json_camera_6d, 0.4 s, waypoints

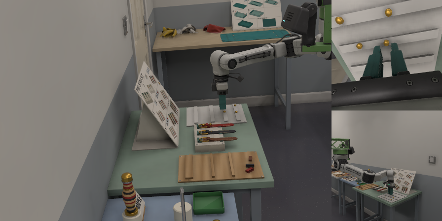R 266 -22 2117, 9 93 36, -4 36 -93, 20. Base. Camera 805, -9 -93 -36
{"arm": {"position": [0.266, -0.022, 2.117], "rotation": [0.995, -0.069, -0.065, -0.036, 0.360, -0.932], "gripper": 0.020}, "base": [0.000, 0.000, 0.000]}

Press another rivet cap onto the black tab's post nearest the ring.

{"arm": {"position": [0.268, -0.007, 2.123], "rotation": [0.995, -0.070, -0.066, -0.036, 0.360, -0.932], "gripper": 0.020}, "base": [0.000, 0.000, 0.000]}
